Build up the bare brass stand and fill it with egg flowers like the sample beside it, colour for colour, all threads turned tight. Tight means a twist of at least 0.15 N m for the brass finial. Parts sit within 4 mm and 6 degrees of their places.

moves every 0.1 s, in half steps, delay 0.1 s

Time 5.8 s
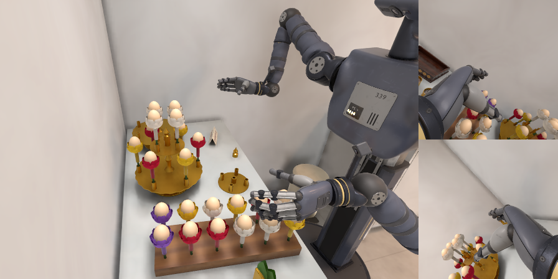C531 R522587507430502429430483569096t515488623i521606624m504606625r487607622l472604602e587521547 L533588352415516551553511584096t515512623i521394624m504394625r487393622l472396602e651633346

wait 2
Ri501500500r500489501l500498501
Ri502500500m501500500r500458494l502476507
Rm502500500r502436467l506446496
Rm502500500r503448447l507438468
Ri501500500r502475456l504461454
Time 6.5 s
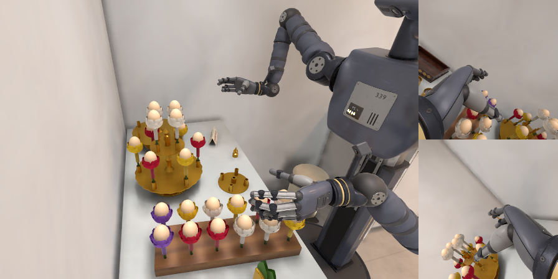C531 R522587507430502429430483569096t515488623i523605624m505606625r488564615l474579609e587521547 L533588352415516551553511584096t515512623i521394624m504394625r487393622l472396602e651633346

Rl502488462
hold
Rr500501495l501500494
R499500498l500500498
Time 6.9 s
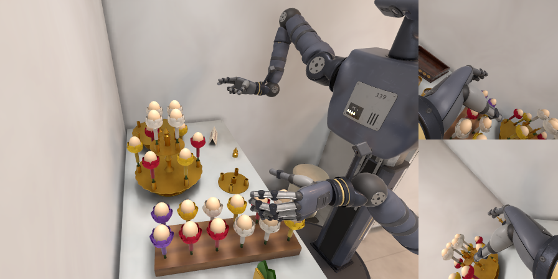C531 R522587507430502429430483569096t515488623i524605624m506606625r490539571l479539562e587521547 L533588352415516551553511584096t515512623i521394624m504394625r487393622l472396602e651633346

R498506492502498499500
R493514481505494497500
R490524467510488494500
R488532452514484492500
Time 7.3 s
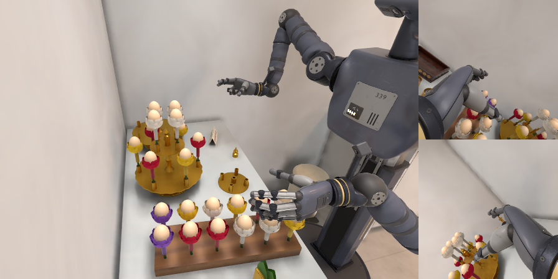C531 R522588505430503428429482568096t515488623i524605624m506606625r490540567l478539560e587523547 L533588352415516551553511584096t515512623i521394624m504394625r487393622l472396602e651633346

R487538438517480490500
R488544428522474490500
R491552417524468490500
R495556405528464493500
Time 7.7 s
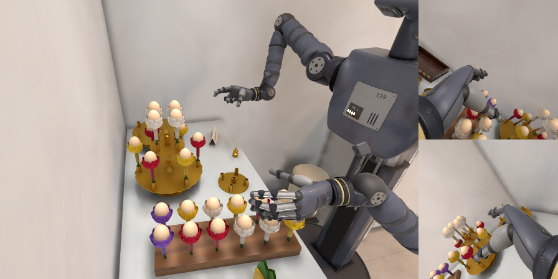C531 R519597492444518419418480553096t515488623i524605624m506606625r490540567l478539560e582527548 L533588352415516551553511584096t515512623i521394624m504394625r487393622l472396602e651633346

R500556398532460495500
R509554393534456499500
R516554390536452502500
R524550391537450508500e467556496
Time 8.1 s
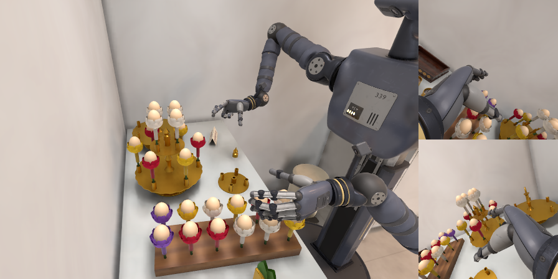C531 R520610470470539413406475522096t515488623i524605624m506606625r490540567l478539560e576538549 L533588352415516551553511584096t515512623i521394624m504394625r487393622l472396602e650633346

R528546395538448513500e469558495
R533540402537444520500e476564495
R533534411536444525500e481570491
R532528421533444529500e482568490
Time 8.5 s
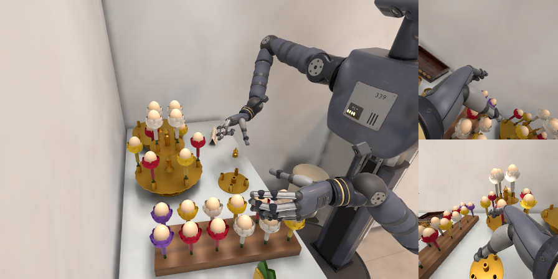C531 R525621449495558419407468482096t515488623i524605624m506606625r490540567l478539560e570552548 L533588352415516551553510584096t515512623i521394624m504394625r487393622l472396602e650633346

R529522432531444533500e486570488
R523518445530446538500e494572485
R518516457528450539500e498576485
R511512468525452539500e502574485
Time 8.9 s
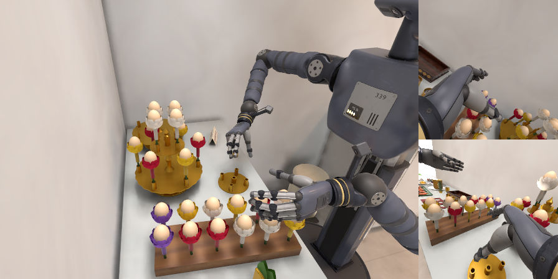C531 R533627434510577437433459439096t515488623i524605624m506606625r490540567l478539560e567567546 L533588352415516551553510584096t515512623i521394624m504394625r487393622l472396602e650634346

R507508480522454538500e506570483
R499506491521458539500e510566482
R494506501520462537500e513562483
R492506510519466533500e515560482
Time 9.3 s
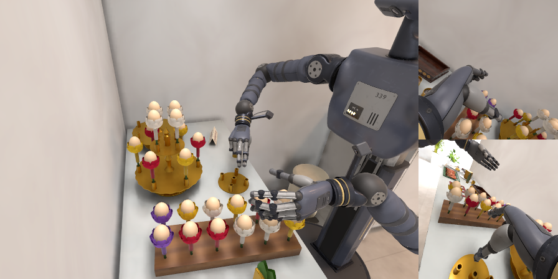C531 R534630428502590457476459412096t515488623i524605624m506606625r490540567l478539560e568583542 L533588352415516551553511584096t515512623i521394624m504394625r487393622l472396602e651633346

R491506517517468529500e518556483
R490506522515470526500e519550482
R490506527513474522500e519544482
R490506527513478518500e519540484
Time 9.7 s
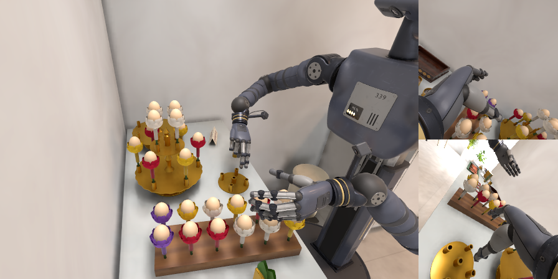C531 R531632432490594469507469405096t515488623i524605624m506606625r490540567l478539560e572595538 L533588352415516551553510584096t515512623i521394624m504394625r487393622l472396602e650633346

R492506526512480516500e517534485
R493504523510484513500e515528486
R496504521508488509500e513522490
R497504518507490508500e510516494
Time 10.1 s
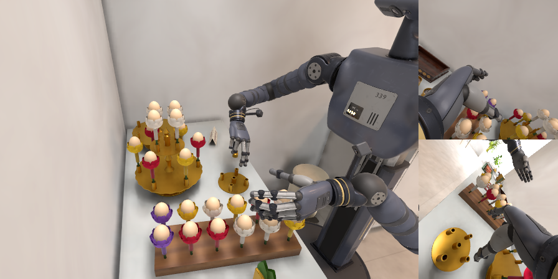C531 R529633438483595474525479405096t515488623i524605624m506606625r490540567l478539560e575602535 L533588352415516551553511584096t515512623i521394624m504394625r487393622l472396602e651633346

R498502513503492505500e506510494
R499500505e503506498
Re502502499
R500500500
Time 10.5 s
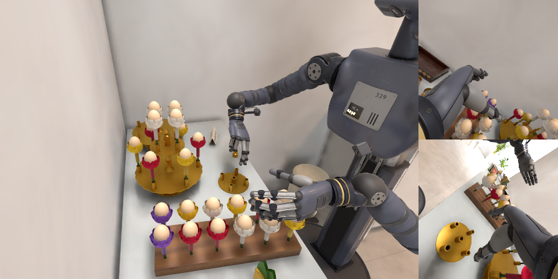C531 R529633441480595476531483407096t515488623i524605624m506606625r490540567l478539560e577605534 L533588352415516551553511584096t515512623i521394624m504394625r487393622l472396602e651633346

hold
hold
R500516500503500501500t500505501i500492501m500495500
R500532500t500512501i500485501m500488500
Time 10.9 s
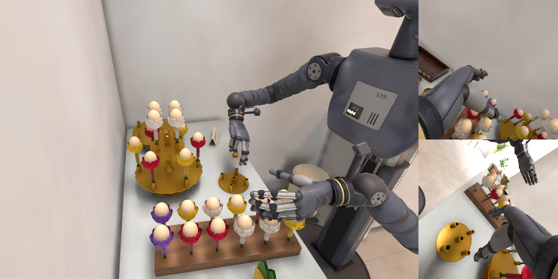C531 R529634441480595476531483406096t515488623i524605624m506606625r490540567l478539560e577605534 L533588352415516551553511584096t515512623i521394624m504394625r487393622l472396602e651633346

R502548499i500486501m500488500
R502556499t500513500i500489500m500488500
R500558500t500513500i500489500m500488500
R500554500t500514500i500490500m500488500
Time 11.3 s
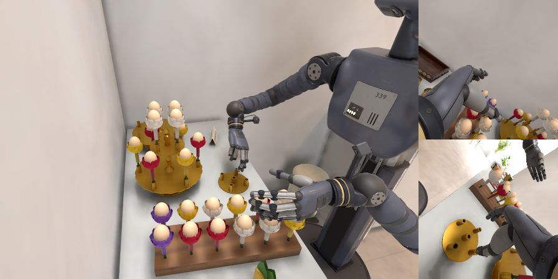C531 R529645441480595477531484406073t515502624i524588626m506592625r490540567l478539560e579607532 L533588352415516551553510584096t515512623i521394624m504394625r487393622l472396602e651633346

R501544502t500506500i500496500m500490500
R500532500t500505500i500497500m500495500
R500518500t500502500i500498500m500499500r500500499
Rt500511499i500493499m500496499r500500497l501500498
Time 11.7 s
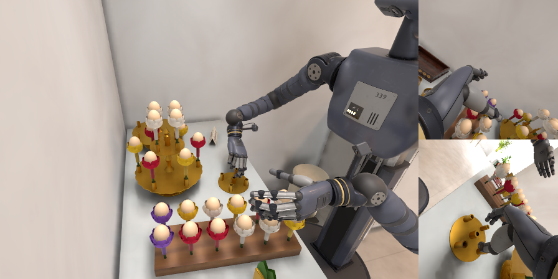C531 R529653441480595477531484406053t515512624i524581626m506581625r490540567l478539560e582610530 L533588352415516551553511584096t515512623i521394624m504394625r487393622l472396602e651633346

Rt500502500i500498500m500498500r500500499l501500500
Rt500499500i500501500m500499500
R500502500t500501500i500497500m500497500r500500501l500500501
R499518503t500504500i500495500m500495500
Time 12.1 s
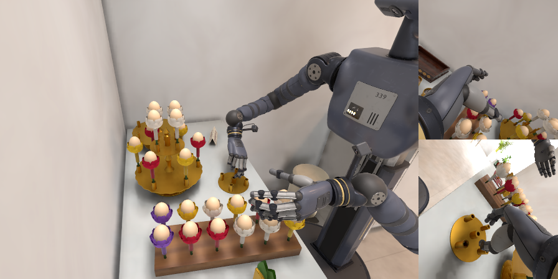C531 R529654441480595477531484406048t515516624i524578625m506579625r490540566l479539559e582611530 L533588352415516551553511584096t515512623i521394624m504394625r487393622l472396602e651633346

R499534503
R500540500t500504500i500495500m500495500
R500536500t500503500i500495500m500495500
R500524500t500503500i500495500m500495500
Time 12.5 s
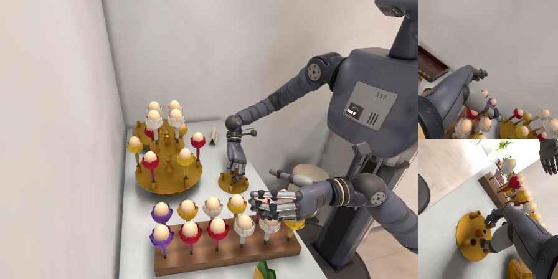C531 R529661441480595477531484406036t515521624i524571625m506573625r490540566l479539560e583613529 L533588352415516551553511584096t515512623i521394624m504394625r487393622l472396602e651633346

R500514500t500503500i500495500m500495500
Rt500503500i500495500m500495500
Rt500503500i500495500m500495500
Rt500504500i500495500m500495500
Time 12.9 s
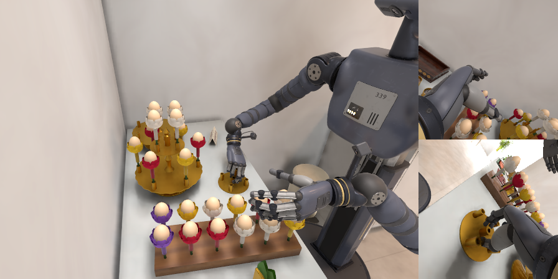C531 R529663441480595477531484406026t515524624i524565625m506566625r490540566l479539560e584614528 L533588352415516551553511584096t515512623i521394624m504394625r487393622l472396602e651633346

Rt500504500i500495500m500495500
Rt500504500i500495500m500495500
Rt500504500i500499500m501500500
Rt500504500
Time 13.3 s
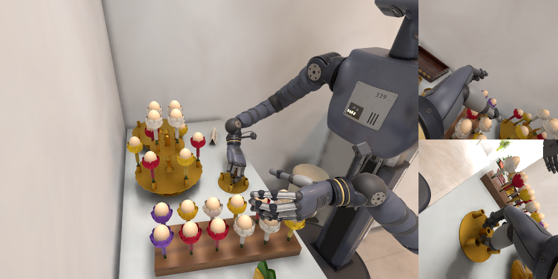C531 R529663441480595477531484406017t516528624i524560626m506561626r490540566l479539560e584614528 L533588352415516551553511584096t515512623i521394624m504394625r487393622l472396602e651633346

Rt500505499i499496499m500497499
Rt501514496i498490497m499491497r500500498l500500498
Rt502524491i498485494m499486494r500500497l501500497
Rt502526490i498485494m499486494
Rt502527490m499486494r500500497l501501497
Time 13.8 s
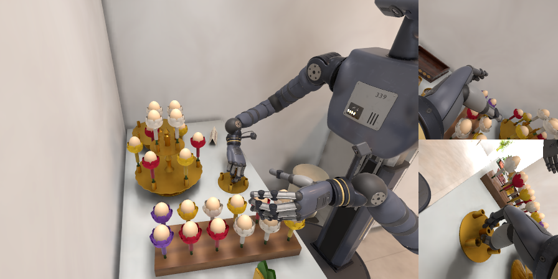C531 R529663441480595477531484406013t516531624i524558625m506560625r490540564l479539557e584614528 L533588352415516551553510584096t515512623i521394624m504394625r487393622l472396602e651633346

R500496500498500501500i497486495r500500497
R500480500l500500498
R500458500t503526489r500500497l500500498
R498442504500506500500e495486515
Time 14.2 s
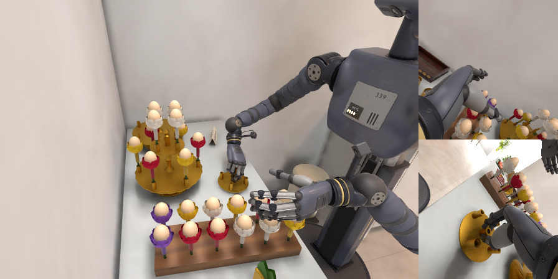C531 R528661441480595477531483406012t515531624i525557625m505559625r490540561l479540555e584613528 L533588352415516551553510584096t515512623i521394624m504394625r487393622l472396602e651633346

R494434510500512500500r500501497l500501498
R482434529500522500500
R467438550500530500500
R455444566500534500500i496485494r500501498l500501498
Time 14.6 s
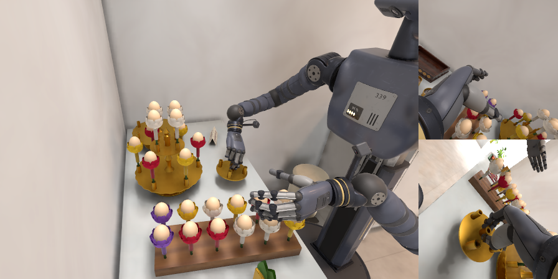C531 R525647446477595479519484403011t515532624i525557625m505559625r490541558l478541553e584609533 L533588352415516551553510584096t515512623i521394624m504394625r487393622l472396602e650634346

R449446572500534500500
R447450575500534500500
R445452576500536500500r499502499e519484517
R446454574500536500500
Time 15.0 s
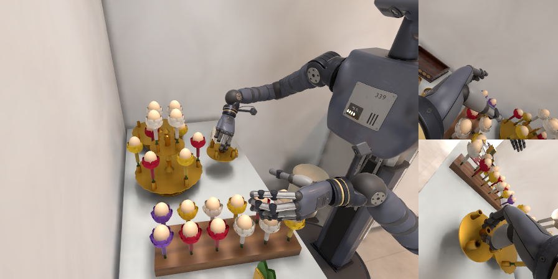C531 R514636462473595485494483402011t515532624i525557626m505559625r490542556l478542551e587601540 L533588352415516551553511584096t515512623i521394624m504394625r487393622l472396602e650634346

R447456571503536501500
R447456568503538501500
R447458564500538500500
R447458559500536500500
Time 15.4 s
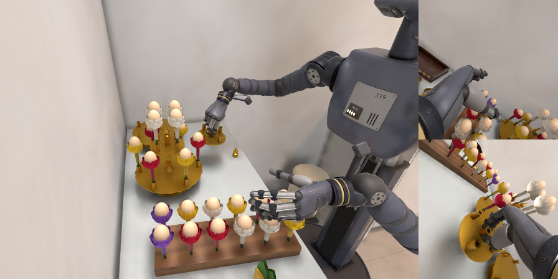C531 R503627478470595494467484407011t515532624i525557626m505559625r489543556l478542551e590599542 L533588352415516551553511584096t515512623i521394624m504394625r487393622l472396602e650633346

R445456556501536502500
R442458551501536502500
R440458547502536499500
R438458544502536499500
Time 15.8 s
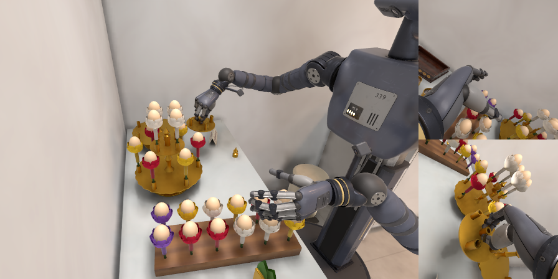C531 R490618490470595502443483419011t515532624i525557626m505559625r489543556l478542551e586596543 L533588352415516551553511584096t515512623i521394624m504394625r487393622l472396602e650633346

R436458540501536502500i496484493
R432460538501536502500
R430460535501538502500
R423462531501538502500
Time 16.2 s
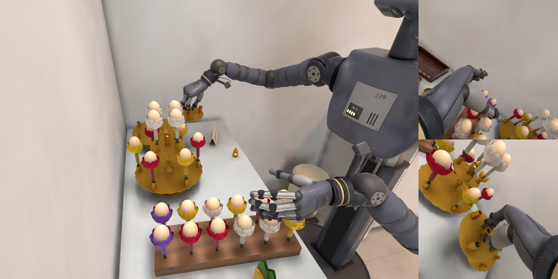C531 R476610499472595510423484438011t515532624i525557625m505559625r489543556l478542551e577589544 L533588352415516551553511584096t515512623i521394624m504394625r487393622l472396602e650634346

R421464531500536500500
R423468531500532500500
R428472531501528502500e445504463
R427478529501528502500e438542439
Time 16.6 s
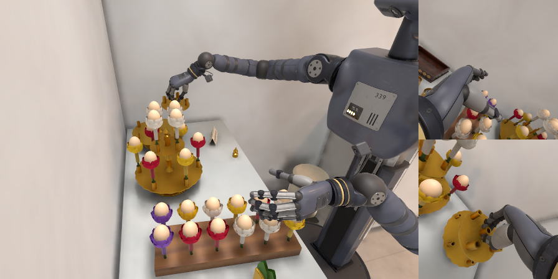C531 R459603507476595517410485460011t515532624i525557625m505559625r489543556l478542551e565577542 L533588352415516551553510584096t515512623i521394624m504394625r487393622l472396602e650634346

R417484528501532502500e427538424
R415488525501532502500
R428496519500528500500
R447506513503524501500
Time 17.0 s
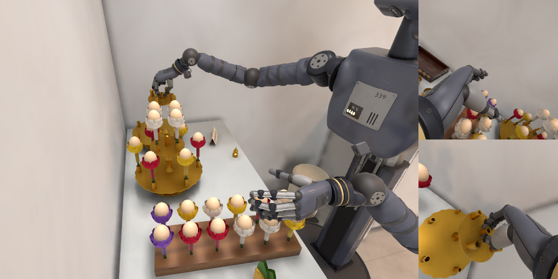C531 R442600514480595522403484482011t515532624i525557625m505559625r489543556l478542551e550583528 L533588352415516551553510584096t515512623i521394624m504394625r487393622l472396602e651633346

R471514506503518501500t504525490i495483493
R487514501501512502500
hold
hold
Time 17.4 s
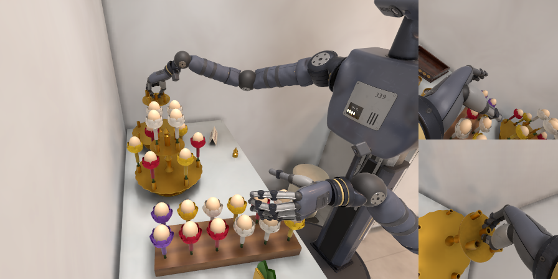C531 R436603516483595525401484494011t515532624i524557626m505559625r489543556l478542551e543583520 L533588352415516551553510584096t515512623i521394624m504394625r487393622l472396602e651633346

hold
R502498499
hold
R502500499496506500500
R502504499490510499500
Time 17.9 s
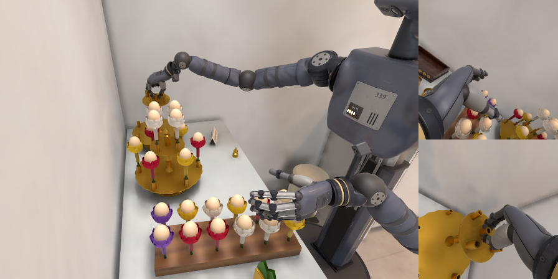C531 R436604516483595525402484493011t515532624i524557626m505559625r489543556l478542551e544583520 L533588352415516551553510584096t515512623i521394624m504394625r487393622l472396602e651633346

R500506500486512499500
R500504500486512499500
R502502499490508499500
hold
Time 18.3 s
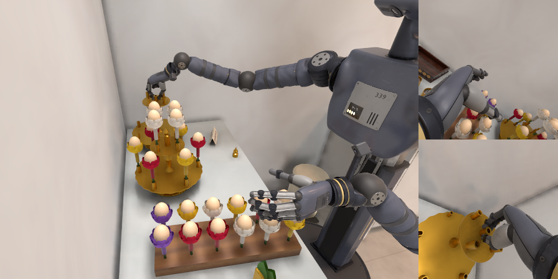C531 R436605516485597518401484503011t515532624i524557626m505559625r489543556l478542551e543584518 L533588352415516551553510584096t515512623i521394624m504394625r487393622l472396602e651633346

hold
hold
hold
R502496499
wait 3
R502496499
hold
R502502499
R502506499i496482491
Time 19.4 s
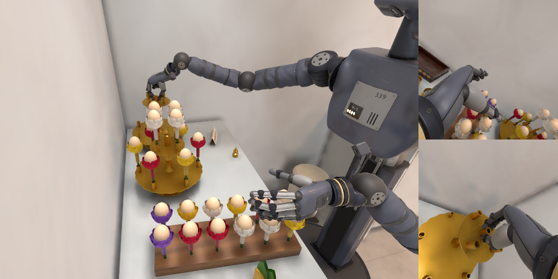C531 R436605516486598516401485505011t515532624i524557626m505559625r489543556l478542551e543584518 L533588352415516551553511584096t515512623i521394624m504394625r487393622l472396602e651633346

R502508499
R502506499
R502506499i498483493m501488494
R502506499
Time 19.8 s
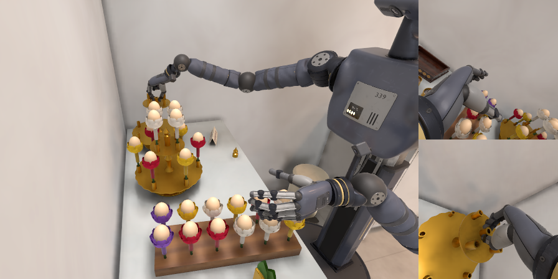C531 R436607516486598516401485505012t514531624i522557625m504558625r489543556l478542551e543585518 L533588352415516551553510584096t515512623i521394624m504394625r487393622l472396602e651633346

R502508499
R500508500
R500508500
R502506499
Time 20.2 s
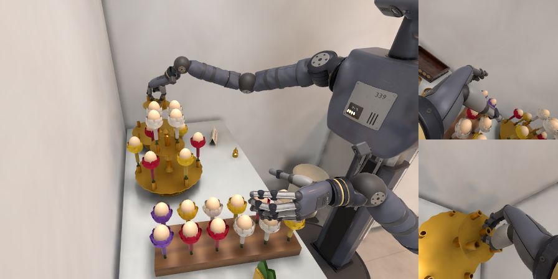C531 R436610516486598516401485505012t515531624i523557625m505558625r489543556l478542551e544586518 L533588352415516551553511584096t515512623i521394624m504394625r487393622l472396602e651633346

R502506499
R502506499
R502508499
R502508499
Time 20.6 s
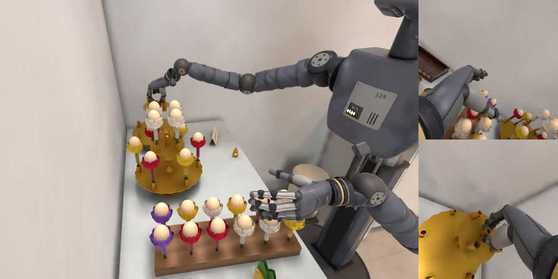C531 R436612516486598516401485505012t515531624i523557625m505558625r489543556l478542551e544587518 L533588352415516551553511584096t515512623i521394624m504394625r487393622l472396602e651633346

R503508501
R503506501
R502506499
R502508499
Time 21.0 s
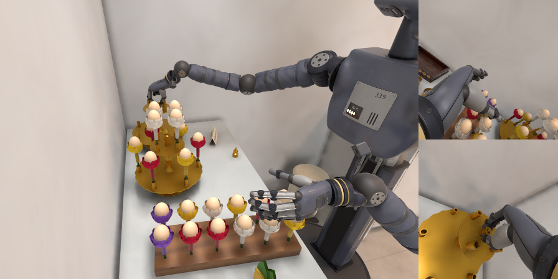C531 R436614516486598516401485505012t515531624i523557625m505558625r489543556l478542551e545587518 L533588352415516551553510584096t515512623i521394624m504394625r487393622l472396602e651633346

R503508498
R502508499
R502508499
R503506498
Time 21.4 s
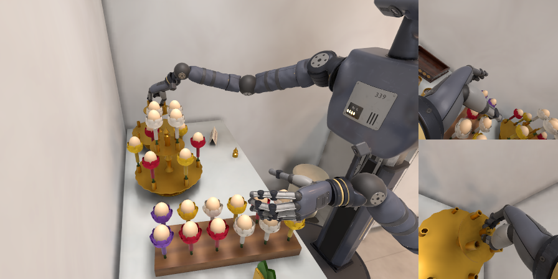C531 R436617516486598516401485505012t515531624i523557625m505559625r489543556l478542551e545588518 L533588352415516551553510584096t515512623i521394624m504394625r487393622l472396602e651633346

hold
R502504499
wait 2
Rt502516495i498489496m500493497
Rt500503499i500498499m500499499
R502502499t500499500i500501500m500501500
R502500499500500500500t500497500i499502500m500502500
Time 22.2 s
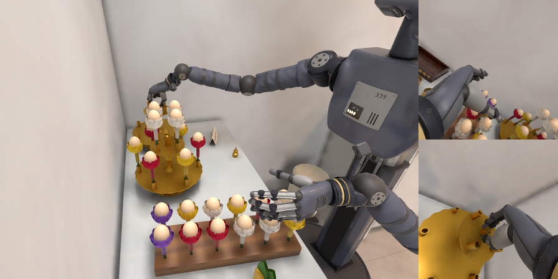C531 R436617516485598516401484505013t514531624i524558626m505560625r489543556l478542551e545589518 L533588352415516551553511584096t515512623i521394624m504394625r487393622l472396602e651633346

Rt500496500i499503500m500503500
R500494500t500494500i500508500m500506500r500499501l500499501
R500478500t501487500i500514499m501515499r500499502
R503462501t501484500i500521499m501519499r500498506l501498505
